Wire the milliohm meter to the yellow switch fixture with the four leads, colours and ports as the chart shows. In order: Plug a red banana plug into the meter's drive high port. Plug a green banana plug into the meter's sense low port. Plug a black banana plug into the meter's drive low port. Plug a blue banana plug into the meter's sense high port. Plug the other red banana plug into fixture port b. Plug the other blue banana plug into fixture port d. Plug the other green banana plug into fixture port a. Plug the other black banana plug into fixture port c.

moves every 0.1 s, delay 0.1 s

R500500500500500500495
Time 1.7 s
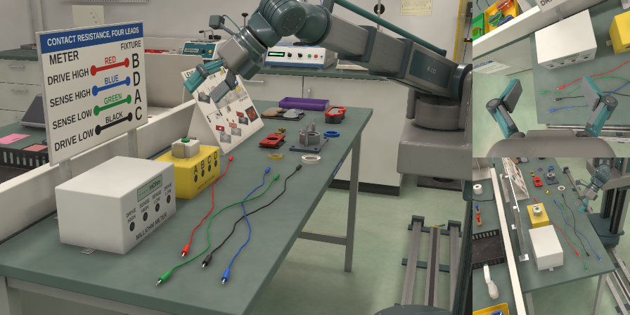C517 R480551523429571505541535584096e538519537

R499501499497502498500
R498502499491504494485
R497506498484509488500
R495512498477513482484
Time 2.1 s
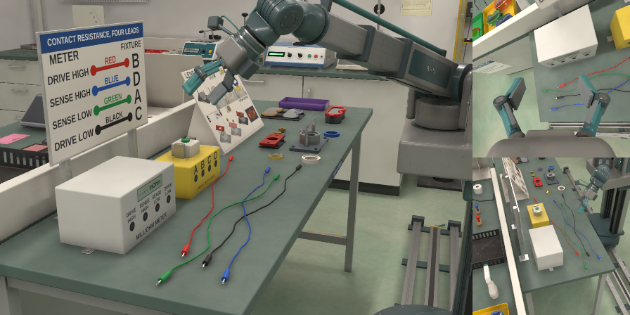C517 R480552523432573503545538581081e537518537

R494521497472518477500
R493530497470520475485
R493540497470522474500
R494548497471523474486
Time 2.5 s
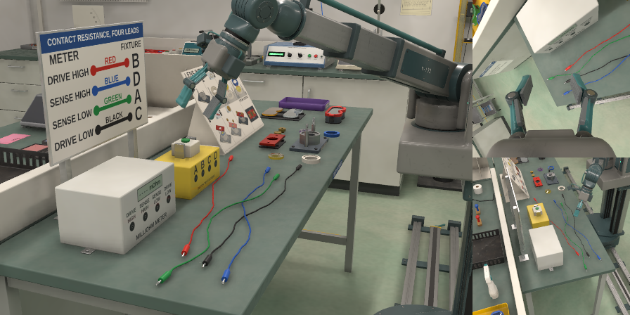C517 R478559522452587490569545557061e526516542

R494557496472523474500
R494564497473524473488
R494569497475523474500
R494572497477522475491
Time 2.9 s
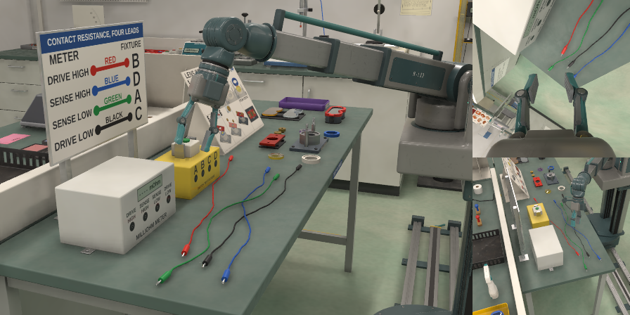C517 R476578521474592471592533522043e513528550

R494573497479521476500
R495574497480520477500
R496566495484516482500
R496553492490510488500
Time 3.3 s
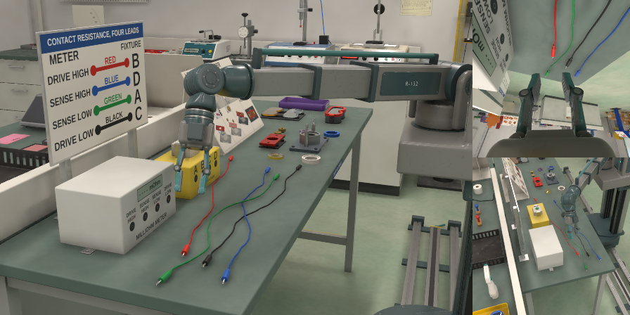C517 R474602520490588454599508494037e502551557

R498535491
R499519493
hold
hold
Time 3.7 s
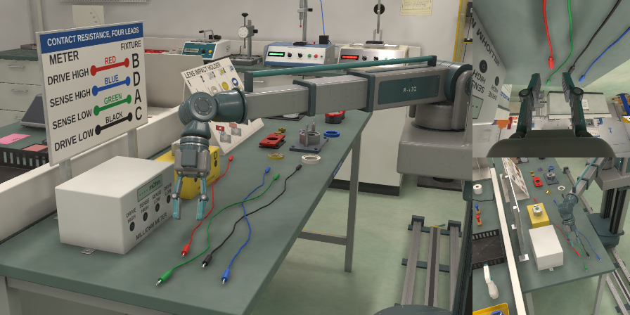C517 R473614517494586449599500487037e499565558

R500500500
hold
R500502499
R499512493500501500500
R498523486
R497530482
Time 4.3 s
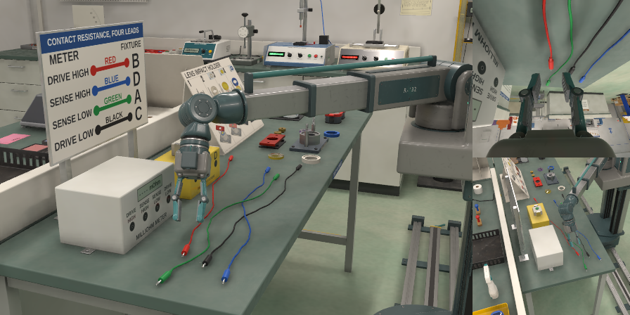C517 R473615517494586449599500487037e499566558

R497531482
R498525486
R499517490
hold
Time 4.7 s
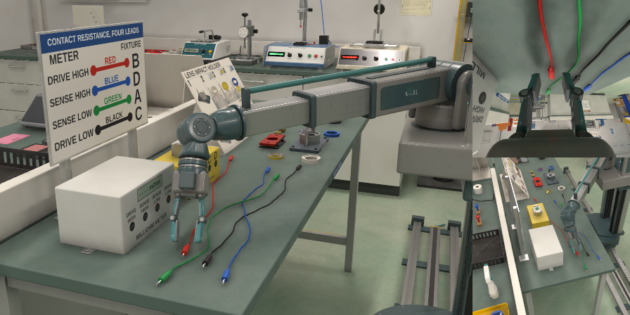C517 R472625511493586449599500487037e498574552

R500504498
hold
R500500500500500500463
hold
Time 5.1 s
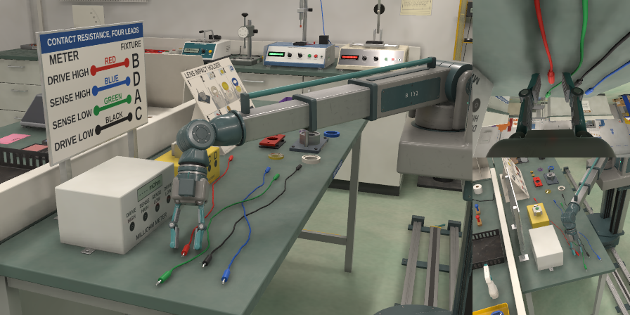C517 R472627510493586449599500486037e498576551

hold
hold
hold
hold
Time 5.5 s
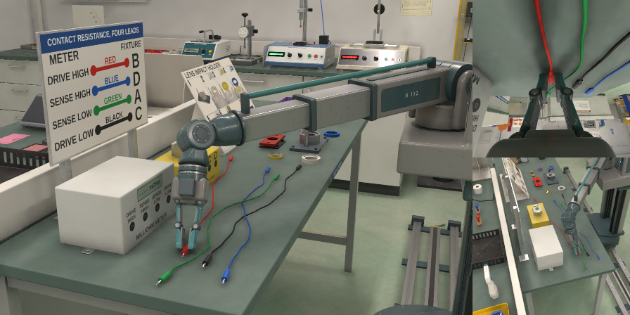C517 R472627510493586449599500486011e498576551

hold
hold
R499492500500505500500
R499482499500512500500
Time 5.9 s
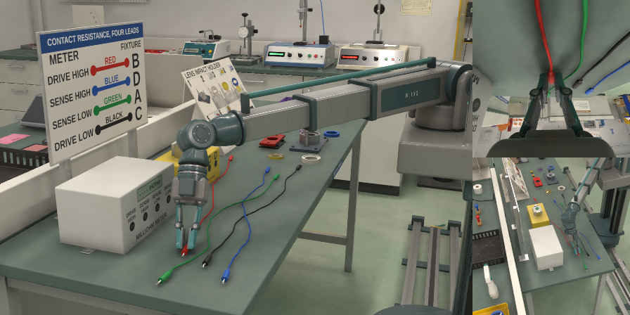C517 R472627510493586449599500486011e498576551

R498470499500521500500
R497464498500528500500
R495466498500532501500
R494472497500534501500
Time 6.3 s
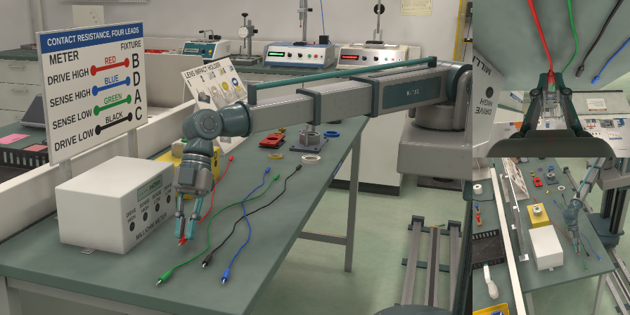C517 R472619509484586451595500468011e502569550

R493479496500535501500
R493484496500535500500
R492489496500535500500
R492493496500535500500
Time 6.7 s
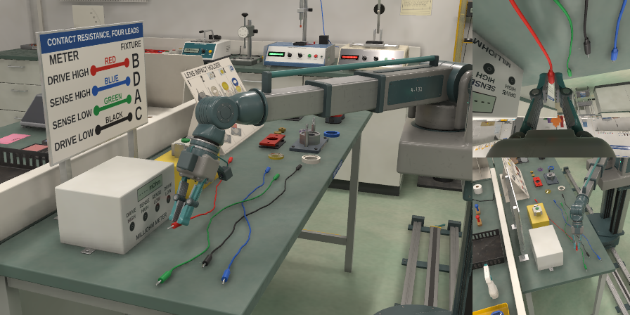C517 R469611508466586461575500434011e509562544

R492495496500535501500
R492497496500535501500
R492499497500535500500
R491500497500535500500
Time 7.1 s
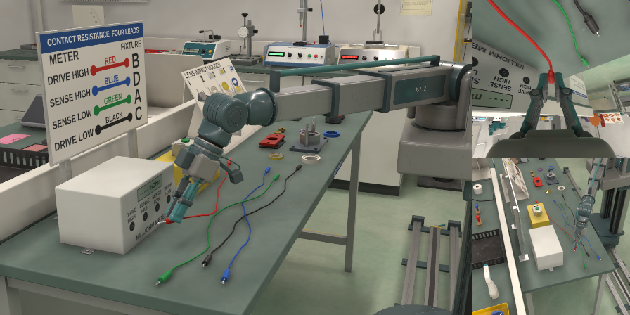C517 R467609507454586477544500410011e513561535

R489502498500535500500
R487505499500535501500
R484509501500535500500
R481512504500535500500
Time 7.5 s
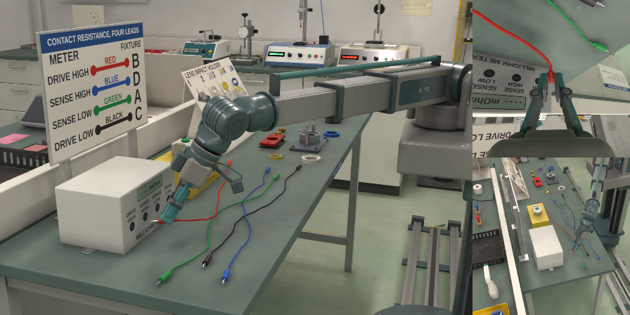C517 R464610506449586497506500400011e512561524

R479515506500530500500
R480516507500523500500
R486513505500514500500
hold
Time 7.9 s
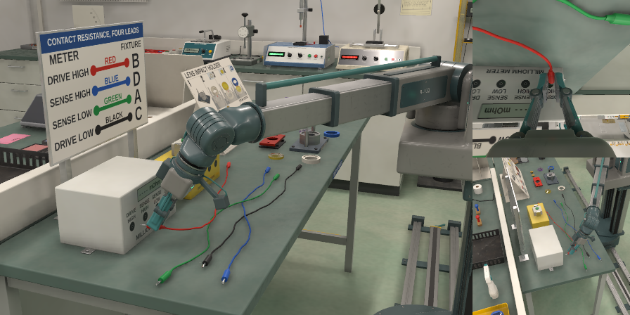C517 R457614508451586515472500404011e504565516

hold
hold
hold
R499500501
R497499502
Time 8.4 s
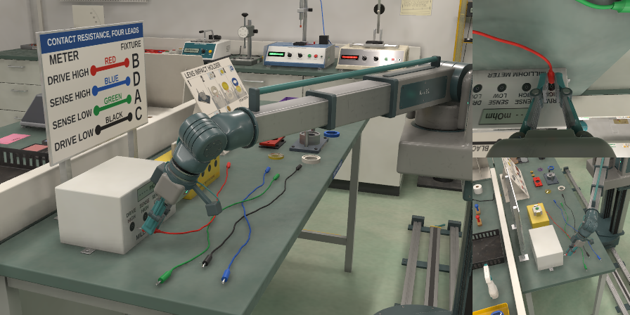C517 R455616508452586517466500406011e502567515

R495499504
R494499504
R493500504
R493500503
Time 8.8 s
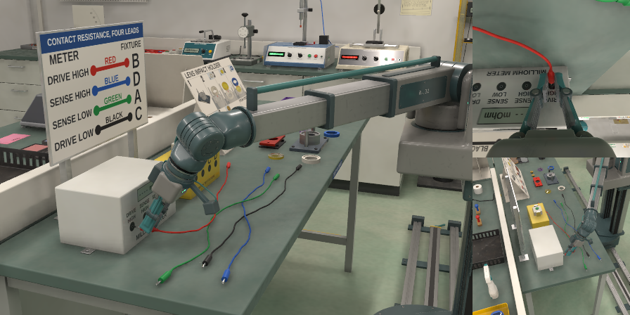C517 R454616509452586517466500406011e501566516

R493500502
R493500502
R493500503
R492500503
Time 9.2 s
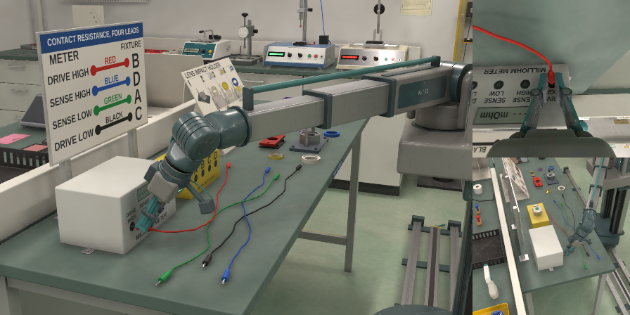C517 R452616510452586517466500406011e498566516

R491500504
R491500504
R491500504
R490500504
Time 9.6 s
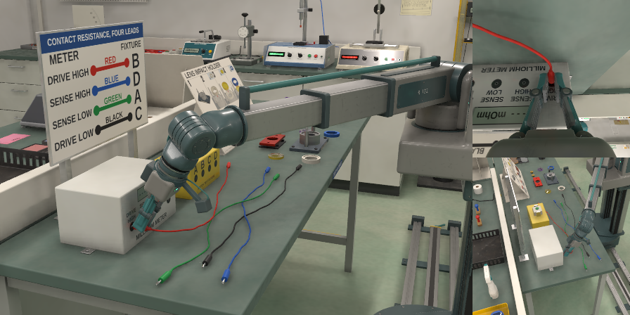C517 R450616511453586517466500406011e497566517

R488500505
R488500505
R489501505501501502500
hold
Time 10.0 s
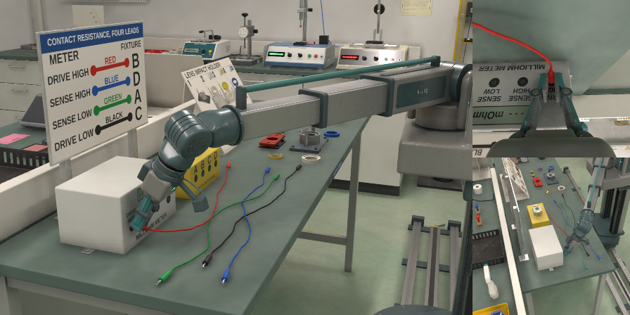C517 R449616511453587517466500406011e495566517

hold
hold
hold
R497500502
R502500500
